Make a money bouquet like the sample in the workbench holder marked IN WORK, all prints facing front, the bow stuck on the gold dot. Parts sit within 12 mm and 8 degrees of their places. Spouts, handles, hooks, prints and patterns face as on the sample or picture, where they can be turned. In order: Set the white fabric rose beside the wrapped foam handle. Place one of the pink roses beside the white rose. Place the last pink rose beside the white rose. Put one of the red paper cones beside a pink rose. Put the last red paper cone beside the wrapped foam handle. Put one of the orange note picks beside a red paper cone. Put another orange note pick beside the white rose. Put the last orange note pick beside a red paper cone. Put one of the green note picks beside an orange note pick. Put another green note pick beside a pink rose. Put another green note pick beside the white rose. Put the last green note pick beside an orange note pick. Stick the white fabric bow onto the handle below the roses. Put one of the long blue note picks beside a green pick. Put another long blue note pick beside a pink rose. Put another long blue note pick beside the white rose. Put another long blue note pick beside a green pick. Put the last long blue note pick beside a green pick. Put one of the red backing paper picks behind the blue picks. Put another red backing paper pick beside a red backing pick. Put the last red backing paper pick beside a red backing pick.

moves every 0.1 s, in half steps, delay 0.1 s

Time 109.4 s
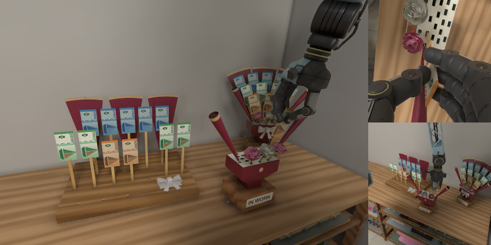C519 R582546403483597516446477581000t500491675i530500675m500511678r470506677e596371348

R494514499
R494514499
R494514499t500510496m500483492
R494512499
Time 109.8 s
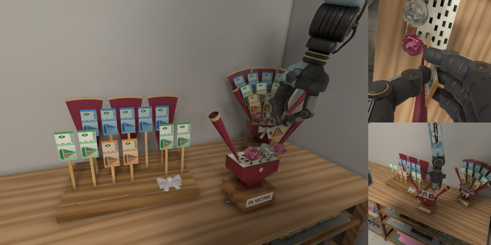C519 R581548403483597516446477581000t500491675i530500675m500511678r470506677e597373349

R494512499
R493514500
R493514500
R494514499
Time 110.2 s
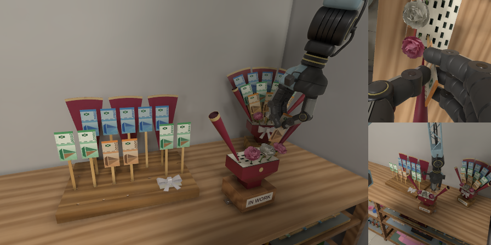C519 R580550402483597516446477581000t500491675i530500675m500510678r470506677e597375350

hold
hold
hold
R497504500t500506498m500490496r500499500
R500502500t500501500m500498500r500499500
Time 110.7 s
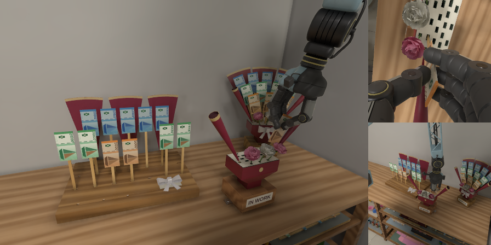C519 R580551402483597516446477581000t500491675i530500675m500510678r470506677e598375350

R500502500t500499500i500501500m500501500r500501500
hold
Rt500499499i500502500m500500499r500501499
Ri500502500m500500499r500502499
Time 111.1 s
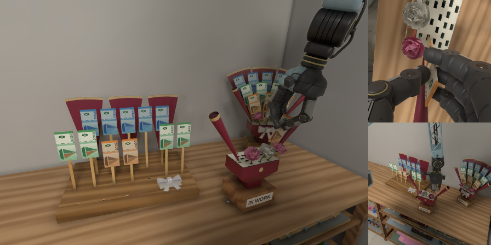C519 R580551402483597516446477581000t500489675i530501675m500512678r470507678e598375350

Rt500496500i500505500m500504500r500504500
Rt500490501i500513502m500509500r500510501
Rt500486501i500517502m500512500r500513501
R500498500t500490501i500514503m500508501
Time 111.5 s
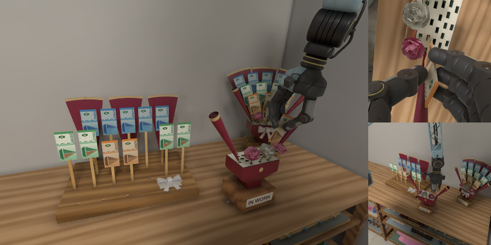C519 R580551402483597516446477581012t500483675i530510676m500518678r470513677e597375350

R502490499t500495500i500509501m500502500
R506478498m500499500
R512456496i500502500r500501500
R512436496t500501500i500499500r500499500e476448463
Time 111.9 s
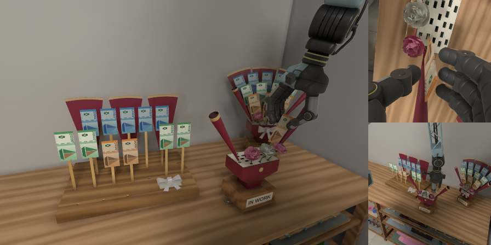C519 R581547402483597516446477581024t500476675i530521677m500523678r470521678e597373349

R489426495500502500500t500500501i500501500m500501500r500500501e449440463
R456428497499504498500t500504499i500499500m500498500r500498500e425444468
R424452500498506497500t500501500m500499500r500499500
R402480501496506498500t500501499i500501500m500499500r500498499
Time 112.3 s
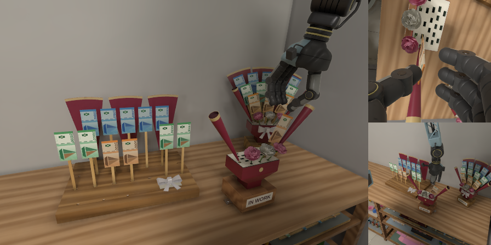C519 R576532402484597516448478582021t500478675i530521678m500522678r470521678e588361341

R394496502496506498500t500506498i500498499m500498499r500496498
R394504502498508497500t500500501i500500501m500499500r500499500
R394508502498506497500t500500501i500501500
R394512502498506497500t500503499i500498500m500498500r500498500
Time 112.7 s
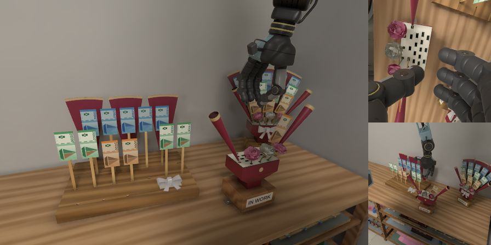C519 R553531402487598515452480585018t500480675i530520678m500521677r470518677e567359341

R396514503498506497500t500499500i500499500m500499500r500501500
R396516503499506498500
R395516504499506498500
R396520503499506498500
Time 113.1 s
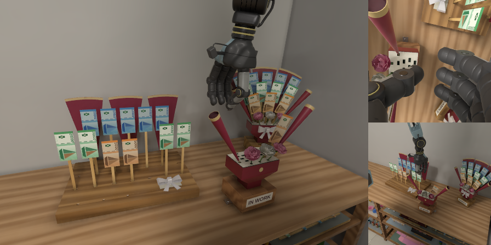C519 R530535402489598514456483588017t500479675i530520678m500520677r470519678e545362342

R396520503499506498500e395530487
R396522503499506498500e394532482
R396522503498506497500e400536481
R399524503498506497500e406540479
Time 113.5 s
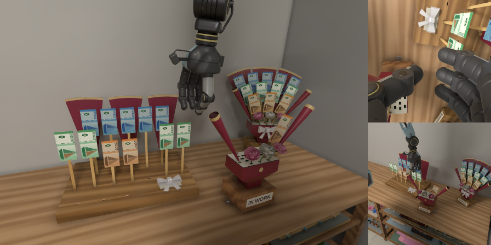C519 R510539403490599513459485590018t500479675i530520678m500520678r470520678e523369339

R397524505499506498500e409542476
R397526505499506498500e411546475
R400528505500506497500
R402532504500506497500
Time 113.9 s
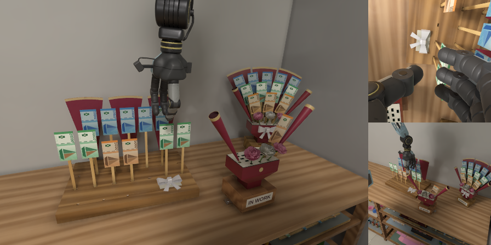C519 R485545404493599511464488592018t500479675i530520678m500520678r470520678e502378334

R402536504499506498500
R406540506500506500500
R419544507500506500500
R433546506500506500500
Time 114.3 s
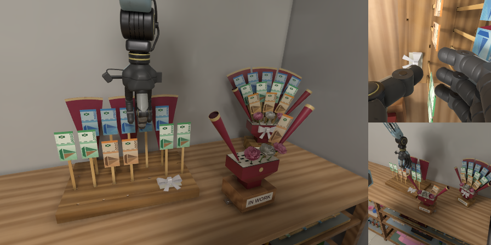C519 R464553405495599510468489594018t500478675i530520678m500520678r470520678e485391329

R457542506
R478534504500500500500
R494518502
hold
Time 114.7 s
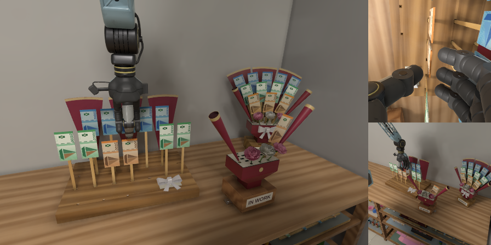C519 R455562405497600509470490595018t500478675i530520678m500520678r470520678e478403328

hold
hold
hold
R500512503
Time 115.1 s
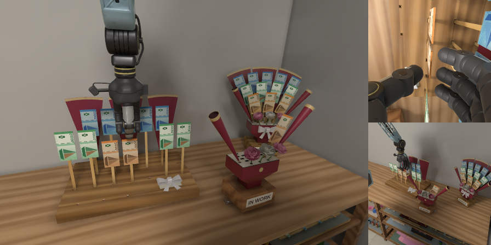C519 R455562405496599510470490595018t500478675i530520678m500520678r470520678e478403329

R499526506
R499536506e490534507
R501538504500502500500t500501500i500499500r500499500e491532504
R500532503t500504500i500496500m500496500r500496500
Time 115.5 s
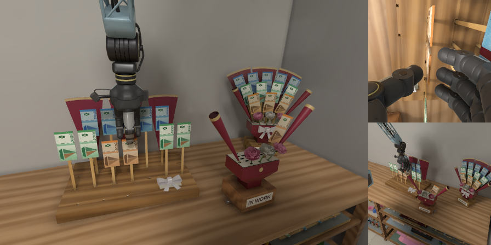C519 R455568407496599509470490595018t500479675i530520678m500520678r470520678e477408330

R500524503
R500514503t500504500i500496500r500496500
Rt500504500i500496500m500496500r500496500
Ri500496500r500496500
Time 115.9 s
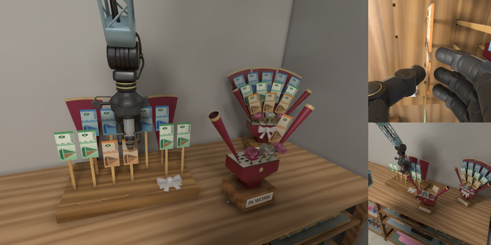C519 R455572407496599510470490595010t500482675i530515678m500516678r470516678e477413331

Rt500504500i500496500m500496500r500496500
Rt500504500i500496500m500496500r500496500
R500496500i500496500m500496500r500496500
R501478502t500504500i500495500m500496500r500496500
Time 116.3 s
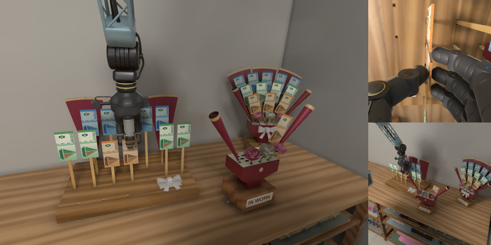C519 R455572407496599510470490595002t500487675i530511678m500511678r470511678e477413331

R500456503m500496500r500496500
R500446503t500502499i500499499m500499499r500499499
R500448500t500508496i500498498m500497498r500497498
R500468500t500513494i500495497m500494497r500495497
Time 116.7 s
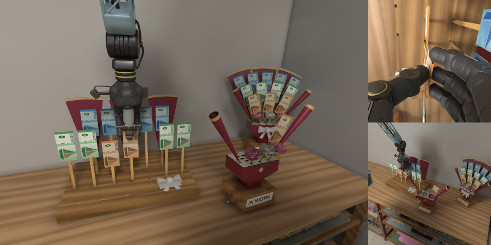C519 R455563408496599510470489595000t500488676i530507677m500511678r470508678e477407330

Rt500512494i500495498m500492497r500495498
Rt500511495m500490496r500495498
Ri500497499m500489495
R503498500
